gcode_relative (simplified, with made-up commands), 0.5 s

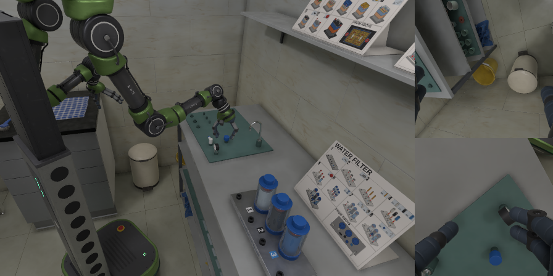R 595 -333 169, 0 -1 -100, -46 89 0, 58, tips 0 -38 145, 12 37 147, -12 37 146. L 301 255 236, 40 -17 -90, -51 78 -37, 126, tips 0 75 145, 12 -74 147, -12 -74 147. Base. Camera -281 -987 883, 62 55 -56, 68 -73 4

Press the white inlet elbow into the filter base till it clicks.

T1 G91 G1 X38.3 Y89.8 Z-24.2 A0.1 B0.2 C20.3 S58.4
T2 G91 G1 X0.0 Y0.3 Z-0.1
